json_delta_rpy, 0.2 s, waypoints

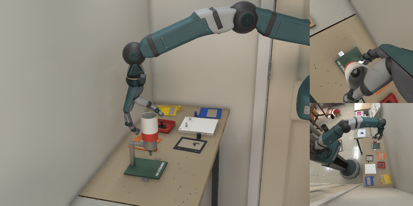R 576 366 189, -53 -29 -80, 70 38 -60, 90, tips 15 -6 124, 23 99 125, 7 99 126. Camera -66 1324 743, 50 -78 -39, -85 -52 -4

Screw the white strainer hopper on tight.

{"arm": {"position": {"x": -3.7, "y": 1.3, "z": -0.6}, "rotation": {"roll": 0.0, "pitch": 0.0, "yaw": 55.0}, "thumb": {"thumb_x": -0.1, "thumb_y": 0.0, "thumb_z": 0.0}, "index": {"index_x": -0.1, "index_y": -0.1, "index_z": 0.0}, "middle": {"middle_x": 0.0, "middle_y": 0.2, "middle_z": 0.0}}}
